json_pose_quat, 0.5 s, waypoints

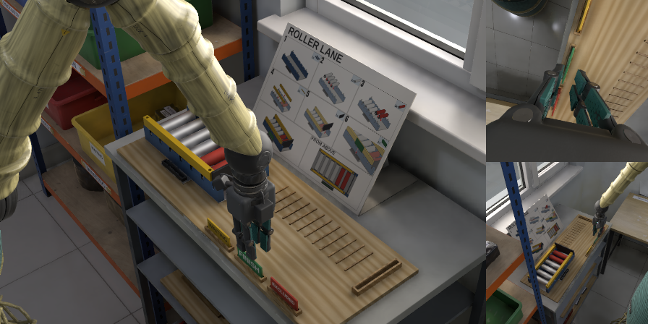R 421 -559 98, 0 0 -100, 96 -28 0, 23. Camera -384 -1183 1128, 61 48 -63, 59 -81 -5
{"arm": {"position": [0.421, -0.559, 0.098], "rotation": [0.000, -0.801, -0.599, 0.001], "gripper": 0.023}}

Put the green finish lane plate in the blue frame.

{"arm": {"position": [0.422, -0.547, 0.058]}}
